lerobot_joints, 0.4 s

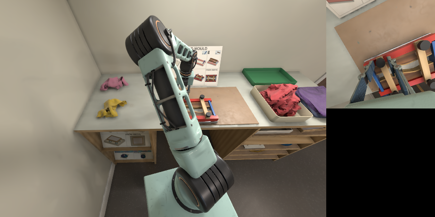R joints -20 48 -53 97 44 58 152, 528 -143 93, 0 0 -100, -34 -94 0, 46. Torso joints 378. Base. Camera -6 117 670, 62 -15 -77, -24 -97 0
{"j1.pos": -20.5, "j2.pos": 48.0, "j3.pos": -52.8, "j4.pos": 97.2, "j5.pos": 44.2, "j6.pos": 57.7, "j7.pos": 151.8, "grip.pos": 33, "t1.pos": 378.2, "forward.pos": 0.0, "left.pos": 0.0, "turn_left.pos": 0.0}

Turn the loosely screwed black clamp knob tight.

{"j1.pos": -22.0, "j2.pos": 44.8, "j3.pos": -55.5, "j4.pos": 95.9, "j5.pos": 41.0, "j6.pos": 61.7, "j7.pos": 153.8, "grip.pos": 74, "t1.pos": 378.3, "forward.pos": 0.0, "left.pos": 0.1, "turn_left.pos": 0.0}
